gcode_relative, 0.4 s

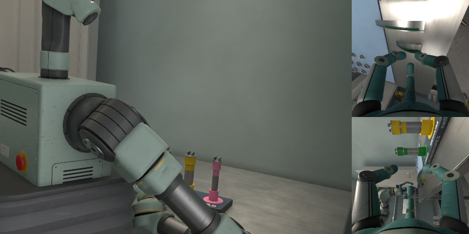R 407 64 101, 70 71 0, -36 35 -86, 62, tips 0 -39 147, 34 19 146, -34 20 147. L 383 446 85, 26 11 -96, -57 -78 -25, 22, tips 0 19 147, 17 -9 147, -17 -9 147. Base. Camera -399 -875 520, 67 73 -16, 74 -66 8

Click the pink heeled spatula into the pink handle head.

T1 G91 G1 X0.0 Y0.0 Z0.0 A0.0 B0.0 C0.0 S61.9
T2 G91 G1 X-2.6 Y-0.3 Z-26.2 A0.5 B-1.1 C-0.5 S22.2
